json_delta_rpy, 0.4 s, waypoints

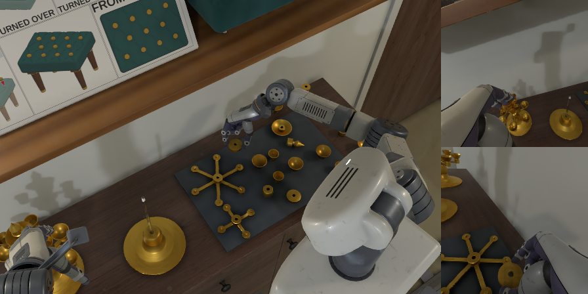R 580 -246 88, -22 38 -90, 87 50 0, 26, tips 15 16 124, 15 69 125, 6 44 65, -10 41 58, -21 41 53. L 400 361 521, 0 -34 -94, -100 0 0, 96, tips 15 12 123, 21 -106 124, 4 -106 125, -13 -107 122, -28 -104 102. Base. Camera -28 391 1351, 41 -39 -83, -68 -73 1

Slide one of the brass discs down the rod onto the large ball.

{"right": {"position": {"x": -12.3, "y": 88.5, "z": 58.1}, "grip": 0.11, "thumb": {"thumb_x": 2.0, "thumb_y": 14.2, "thumb_z": -1.9}, "index": {"index_x": 1.9, "index_y": -13.1, "index_z": -3.1}, "middle": {"middle_x": 0.0, "middle_y": 0.8, "middle_z": -0.9}, "ring": {"ring_x": -1.0, "ring_y": 1.0, "ring_z": -2.0}, "little": {"little_x": 0.0, "little_y": 1.0, "little_z": -1.0}}, "left": {"position": {"x": 0.2, "y": 0.5, "z": -0.4}}, "base": {"forward": 0.0, "left": 0.1, "turn_left": 0.0}}
